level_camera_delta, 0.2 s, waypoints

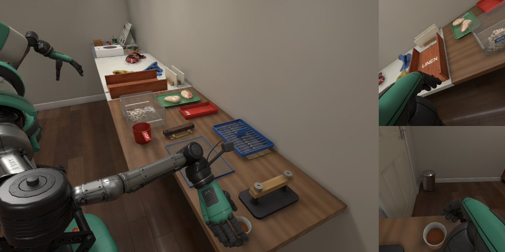R 131 505 329, 57 82 4, 7 -1 -100, 74, tips 15 2 125, 21 91 126, 4 90 126, -12 92 122, -28 93 108. L -637 358 1074, 0 100 0, -76 0 -65, 96, tips 15 12 123, 21 -106 124, 4 -106 125, -13 -107 122, -28 -104 102. Base. Camera 560, 0 53 85, 100 0 0

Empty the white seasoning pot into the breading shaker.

R510520501500500500493t500503500i500496500m500495500r500496500l500496501 L500500500 B500500500
